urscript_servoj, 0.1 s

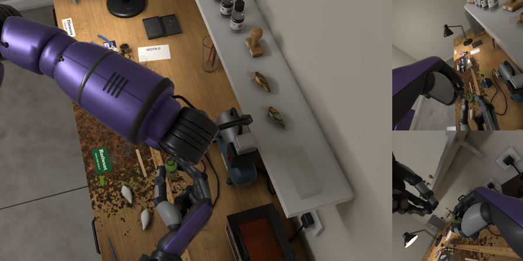R joints 57 4 -68 105 2 -37 137, 647 380 247, -8 100 0, 100 8 0, 26, tips 26 54 217, 42 107 220, 10 106 219, -18 75 98, -39 73 89. L joints 151 28 -130 97 118 -115 150, 645 396 370, 1 1 -100, 27 -96 -1, 12, tips 26 -62 217, 42 -101 219, 10 -100 219, -18 -75 98, -39 -73 89. Torso joints 408. Camera 544 -145 1366, 16 48 -86, 96 -29 1
servoj([1.0003, 0.0672, -1.1863, 1.8350, 0.0347, -0.6429, 2.3911]) # right
rq_move(215) # right
set_thumb([0.026, 0.054, 0.217]) # right
set_index([0.042, 0.107, 0.220]) # right
set_middle([0.010, 0.106, 0.219]) # right
set_ring([-0.018, 0.075, 0.098]) # right
set_little([-0.039, 0.073, 0.089]) # right
servoj([2.6291, 0.4913, -2.2623, 1.6884, 2.0653, -2.0038, 2.6258]) # left
rq_move(236) # left
set_thumb([0.026, -0.062, 0.217]) # left
set_index([0.042, -0.101, 0.219]) # left
set_middle([0.010, -0.100, 0.219]) # left
set_ring([-0.018, -0.075, 0.098]) # left
set_little([-0.039, -0.073, 0.089]) # left
set_torso([0.408])

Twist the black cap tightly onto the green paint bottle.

servoj([1.0022, 0.0668, -1.1870, 1.8367, 0.0360, -0.6488, 2.3906]) # right
rq_move(237) # right
set_thumb([0.030, 0.085, 0.207]) # right
set_index([0.039, 0.091, 0.214]) # right
set_middle([0.010, 0.094, 0.214]) # right
set_ring([-0.017, 0.075, 0.098]) # right
set_little([-0.038, 0.073, 0.089]) # right
servoj([2.6166, 0.4823, -2.2717, 1.7024, 2.0848, -1.9729, 2.6534]) # left
rq_move(255) # left
set_thumb([0.027, -0.077, 0.213]) # left
set_index([0.040, -0.093, 0.217]) # left
set_middle([0.010, -0.092, 0.216]) # left
set_little([-0.038, -0.073, 0.089]) # left
